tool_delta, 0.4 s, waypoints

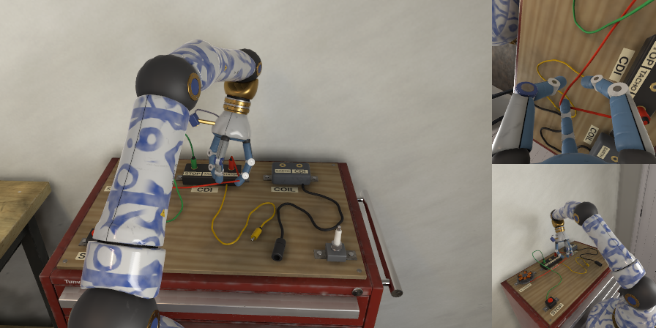R -55 534 805, -21 91 -36, 26 41 88, 38, tips 0 -22 146, 18 11 147, -37 2 148. Base. Camera 620, 0 53 85, 100 0 0

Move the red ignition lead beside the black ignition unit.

R498498501500500501493i500500500m511496499 B500500500
